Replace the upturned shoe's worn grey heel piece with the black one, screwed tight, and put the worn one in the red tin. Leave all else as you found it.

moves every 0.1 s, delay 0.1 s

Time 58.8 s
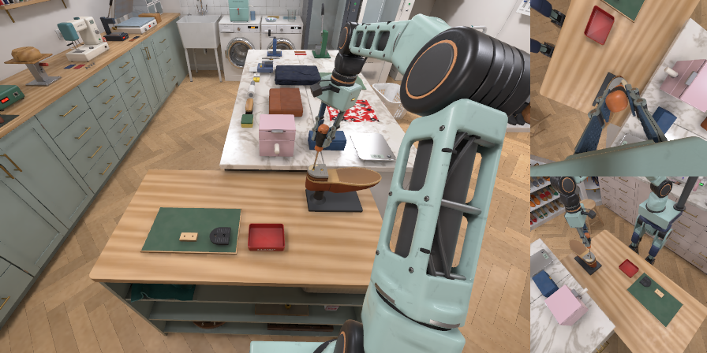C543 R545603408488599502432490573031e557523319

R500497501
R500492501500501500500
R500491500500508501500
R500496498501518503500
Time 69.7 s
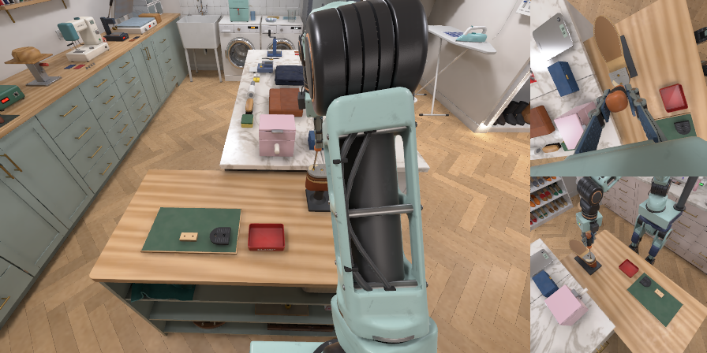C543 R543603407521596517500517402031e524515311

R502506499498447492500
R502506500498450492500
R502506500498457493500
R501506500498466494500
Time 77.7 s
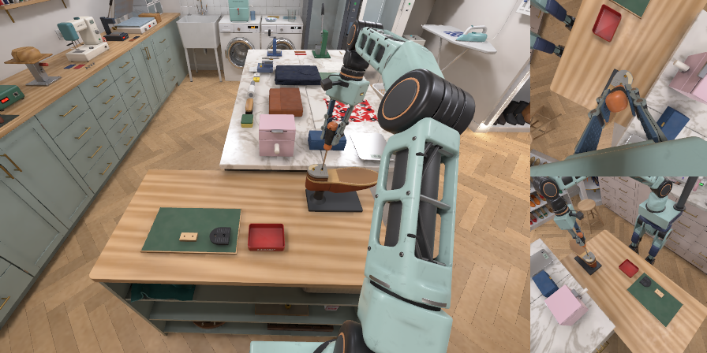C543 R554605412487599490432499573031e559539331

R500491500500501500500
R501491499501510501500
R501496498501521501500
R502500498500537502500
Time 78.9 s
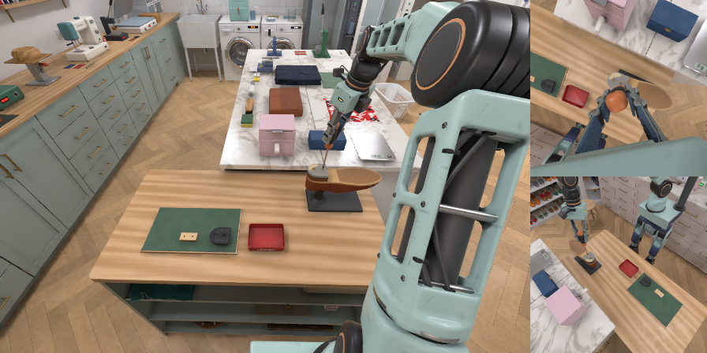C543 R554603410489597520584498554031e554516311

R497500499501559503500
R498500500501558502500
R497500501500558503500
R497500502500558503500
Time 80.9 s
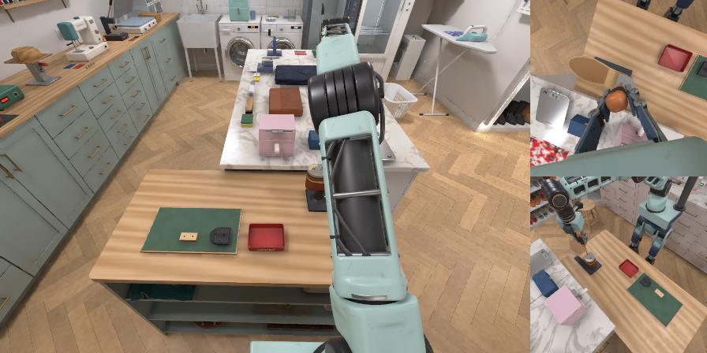C543 R553604412512599489419504442031e530536333

R500507499
R500504500500498499500
R500505501499490499500
R500505501499479499500
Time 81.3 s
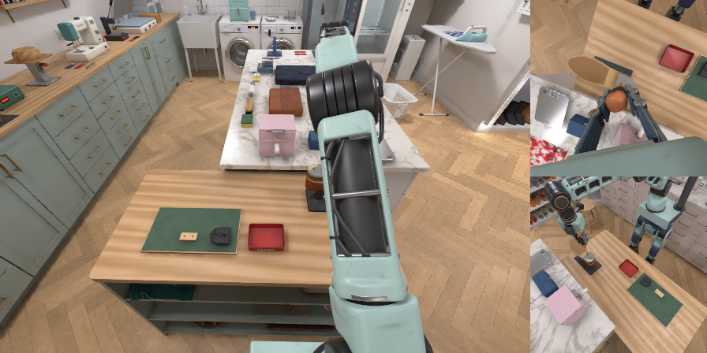C543 R552605412513599490421504439031e530536332

R499505500500463498500
R499505499500450497500
R499505499499444497500e503472475
R500505499499441498500
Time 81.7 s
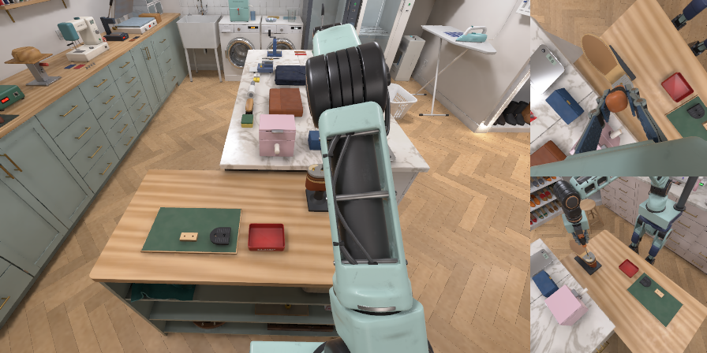C543 R552605412520598500469506405031e528528327

R501505499499441498500
R501505499499441498500
R501505500498441497500
R501505500498441497500
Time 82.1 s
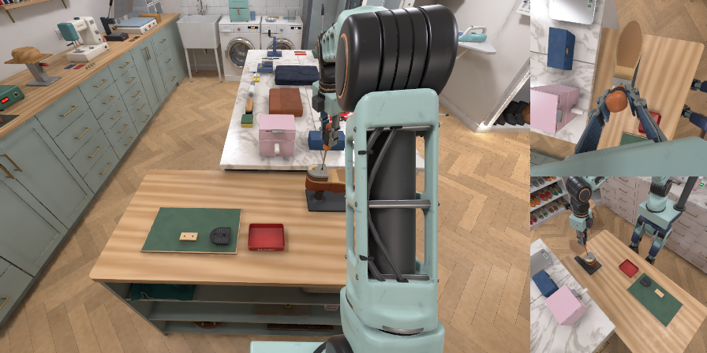C543 R552605411516597516553505415031e533517315

R501505499499441497500
R501505499499442497500
R502505501499443497500
R502504501498443497500
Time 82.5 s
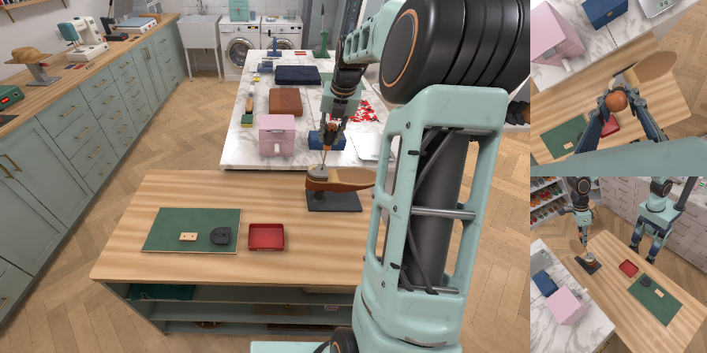C543 R552605410502597524599501487031e543513309

R502504501499442497500
R502504501499442497500
R502504502500440497500
R502504502500440498500
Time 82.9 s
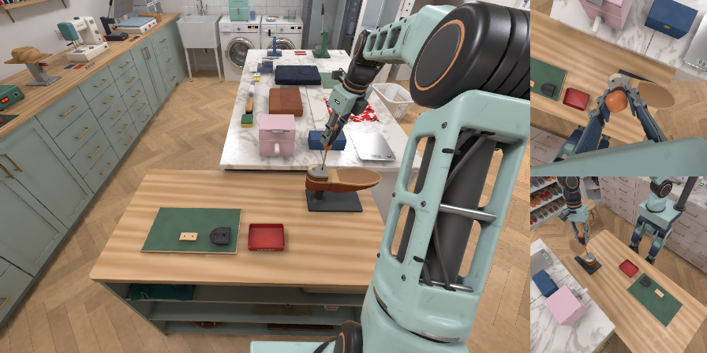C543 R553604410487598517574498567031e554517312

R501504502500441498500
R501504503500440497500
R500504503500440497500
R500504503500443498500
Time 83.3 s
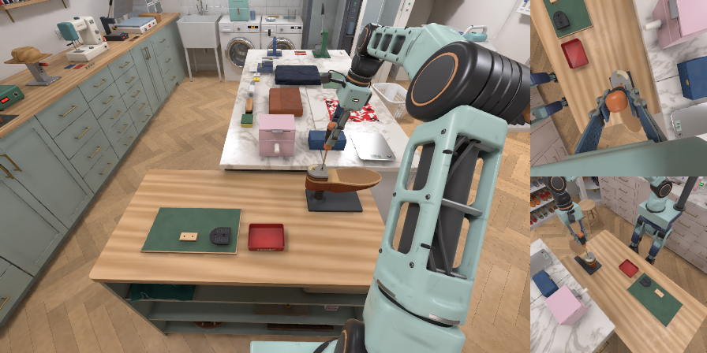C543 R554604411482598501494498600031e562527321

R500504502500450498500
R500504502500461499500
R501504501500478500500
R501504500501492500500
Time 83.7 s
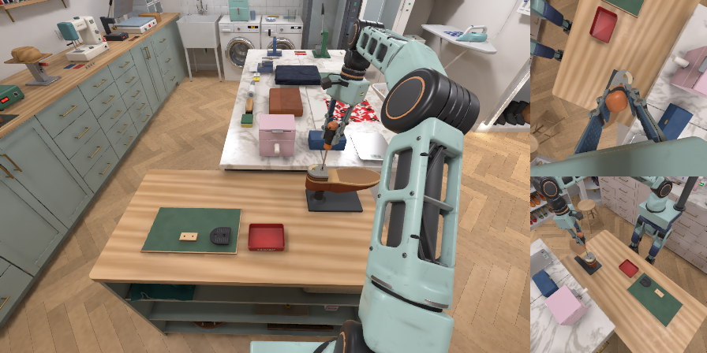C543 R554604412487599490434499575031e561538331

hold
R500504501
R500503502
R500497501
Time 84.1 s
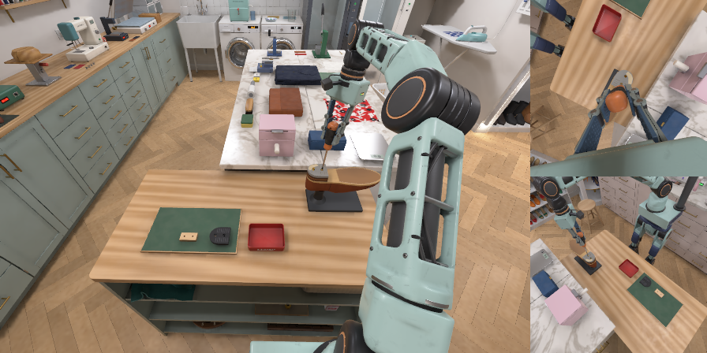C543 R554604412487599490432498573031e561538331

R500491501500502500500
R501491500500510501500
R501496499501521501500
R502500498501537502500
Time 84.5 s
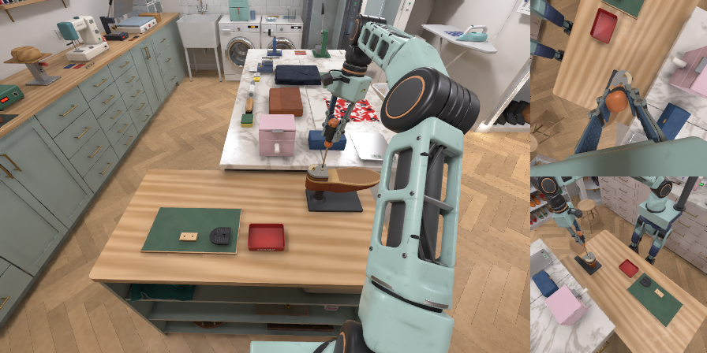C543 R554602412486599492440498580031e560538330

R501500497501550502500
R501500497500556503500
R500499497500558503500
R500500497500558503500
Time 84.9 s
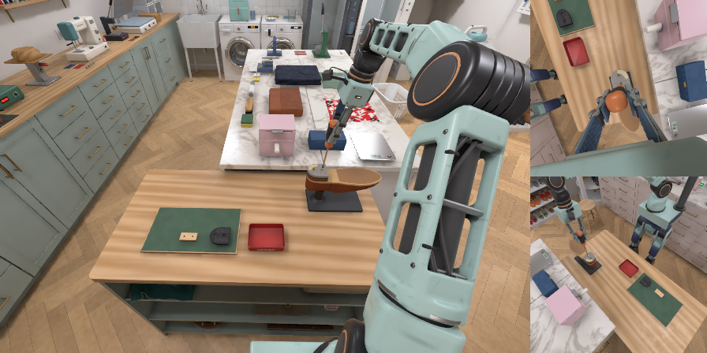C543 R554602411481598505512497599031e562527321

R498500497500558502500
R498500498500559502500
R497499499501558503500
R498500499501558503500
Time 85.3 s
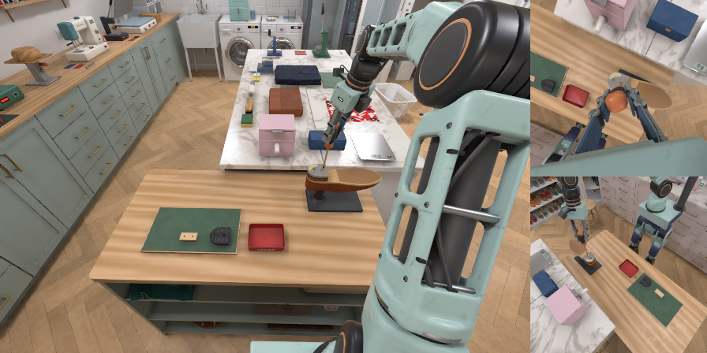C543 R554602410489597520584498554031e555516311

R497500499500559503500
R497500501500558503500
R497500502500557502500
R498500502500558503500
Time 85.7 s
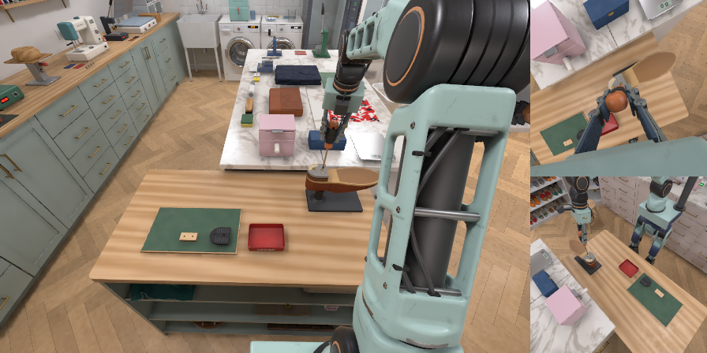C543 R553603409505597523595503468031e543512308

R498500502500558503500
R499500502501559503500
R499501502501558502500
R500501503501558502500
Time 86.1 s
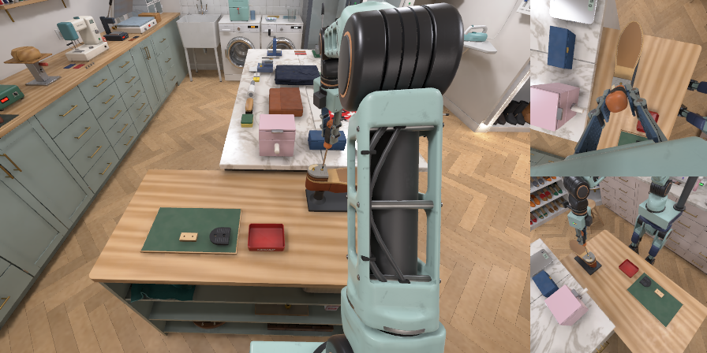C543 R552603410518598512536505407031e533517314

R500500503500559503500
R501501503501559503500
R502501502501557502500
R501500501500545502500
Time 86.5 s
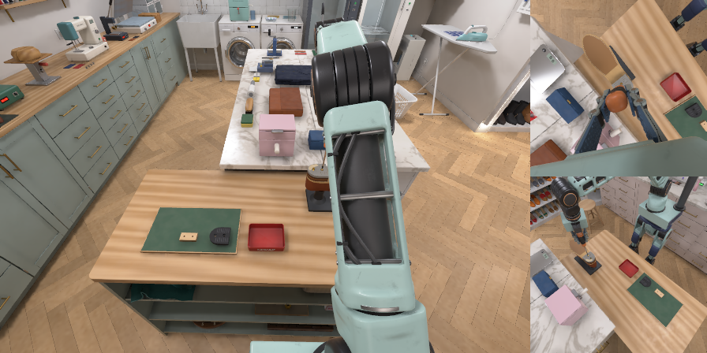C543 R552603411518598496450505413031e529528326

R501500501500534502500
R502500501500518501500
R501500500
hold
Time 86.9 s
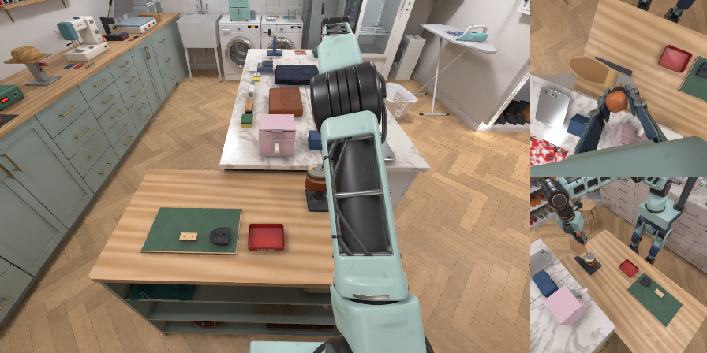C543 R553603412512599489419504441031e531536333

hold
R500505500
R500510500501500499500
R499508500
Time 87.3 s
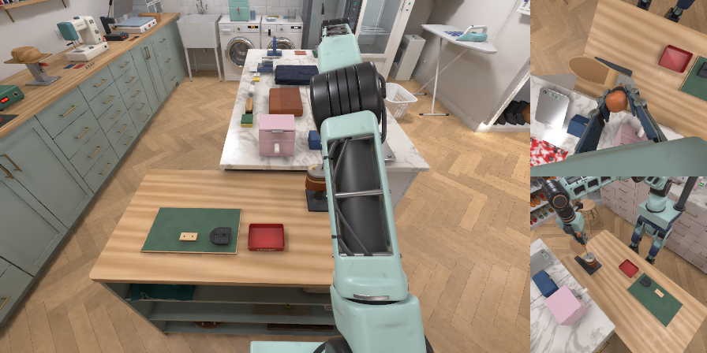C543 R553604412513599489419504441031e531536333

R500504501500499500500
R500504501499490500500
R500505501500479499500
R499505499500464498500
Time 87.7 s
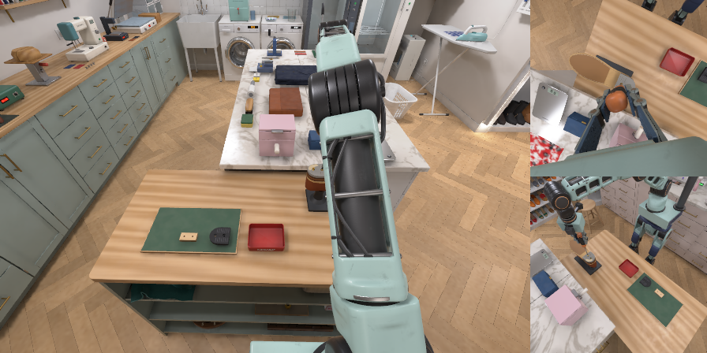C543 R552605412514599491426505433031e530535332

R499505499499450498500e499474478
R500505499499443498500
R500505499499441498500
R500505499499440498500
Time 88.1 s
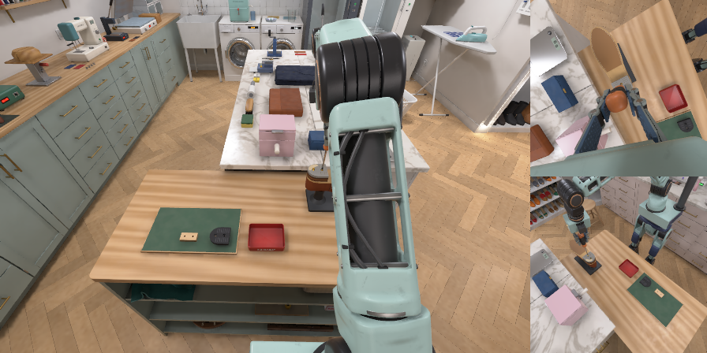C543 R552605411520598505490507401031e529525324

R500505499499441497500
R501505500498442497500
R501505500498442498500
R502505500498441498500
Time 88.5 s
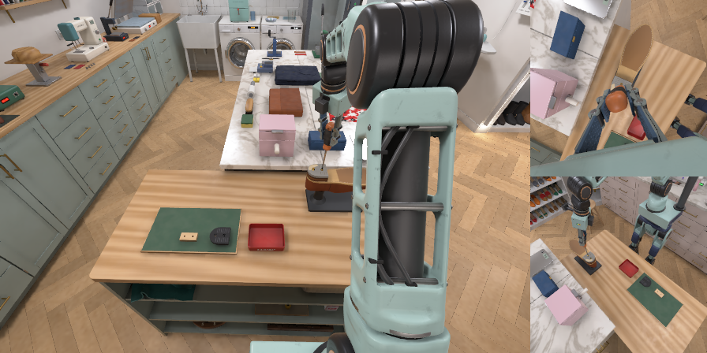C543 R552605411514597519570504429031e535515313

R501505499499441497500
R501505500499442497500
R501505501499442497500
R502504501499442497500
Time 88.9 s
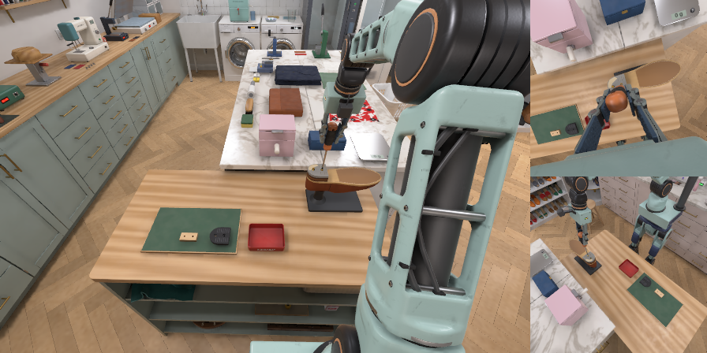C543 R553604410498597524600500509031e546513309

R501504501499441497500
R501504502499441498500
R501504502500441498500
R501504502500441498500
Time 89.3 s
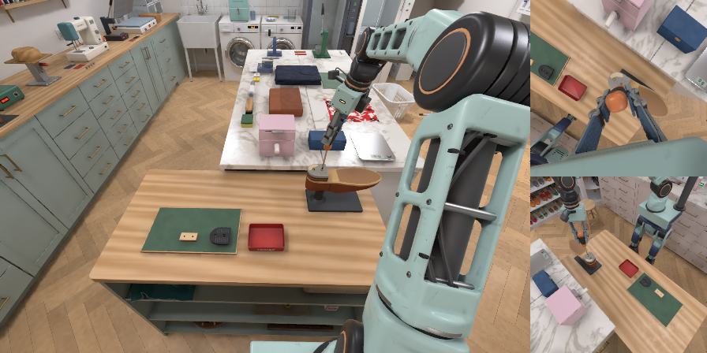C543 R553604411484598513557498582031e557519314

R501504502500440498500
R501504503500441498500
R500504502500443498500
R500504502500450498500
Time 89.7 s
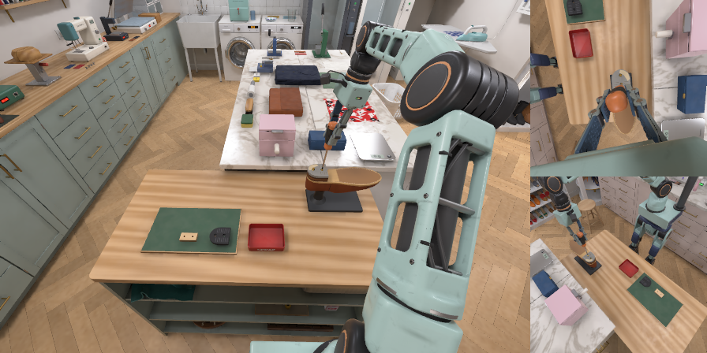C543 R554604411482598497473498596031e562531324

R500504501500460499500
R500504501500477499500
R500504500500492500500
hold
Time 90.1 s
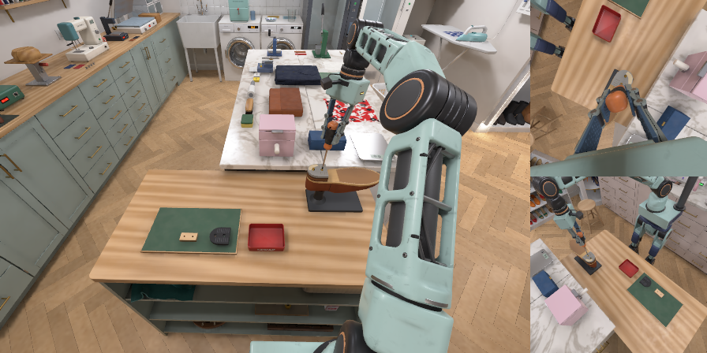C543 R554604412487599490432499574031e560539331

hold
R500497501
R500491501500501500500
R500491500500510500500
